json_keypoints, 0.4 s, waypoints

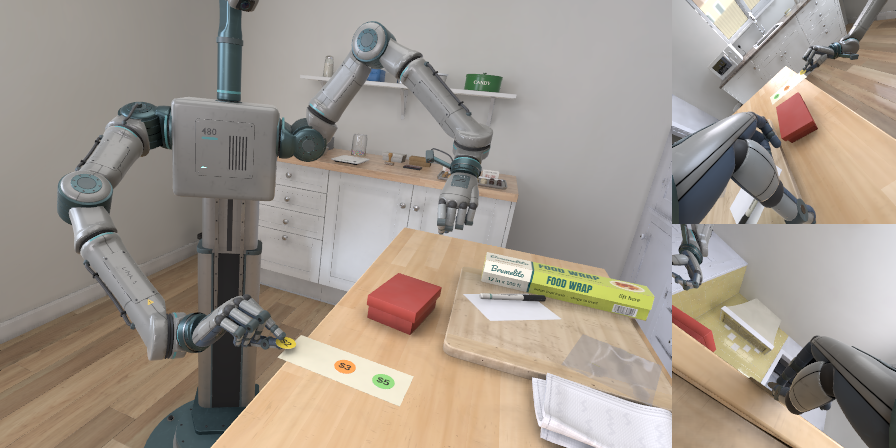R 634 133 9, 52 83 -22, 12 18 98, 0, tips 15 41 122, 17 55 121, 6 36 85, -9 31 76, -18 32 68. L 414 481 118, 0 0 -100, -86 51 0, 53, tips 15 12 122, 18 -72 101, 6 -39 89, -9 -32 78, -18 -32 70. Camera 1192 103 382, -94 17 -30, 15 98 10
{"right": {"points": [571.6, 33.4, 35.2, 632.7, 130.7, -0.6, 635.1, 134.3, 18.9], "thumb": [15.5, 41.3, 122.3], "index": [16.9, 54.9, 120.7], "middle": [5.9, 36.5, 84.6], "ring": [-8.8, 30.6, 76.4], "little": [-17.7, 31.5, 68.2]}, "left": {"points": [413.3, 481.8, 237.7, 382.6, 500.1, 117.5, 445.0, 462.8, 117.9], "thumb": [15.2, 12.0, 121.8], "index": [18.0, -72.0, 101.4], "middle": [5.8, -39.5, 88.9], "ring": [-8.8, -31.9, 78.3], "little": [-18.1, -32.3, 70.2]}}

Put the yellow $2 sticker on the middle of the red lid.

{"right": {"points": [571.9, 33.2, 86.9, 630.6, 127.9, 41.0, 633.8, 133.0, 60.1], "thumb": [14.6, 44.6, 121.1], "index": [16.8, 54.8, 120.9], "middle": [5.9, 35.5, 84.0], "ring": [-8.9, 30.3, 75.0], "little": [-17.3, 32.0, 69.2]}, "left": {"points": [413.2, 481.7, 237.8, 382.2, 500.1, 117.7, 445.0, 462.7, 118.0], "thumb": [15.2, 11.9, 121.7], "index": [17.9, -72.5, 100.8], "middle": [5.7, -39.5, 88.8], "ring": [-8.8, -32.1, 77.9], "little": [-18.2, -32.4, 70.0]}}
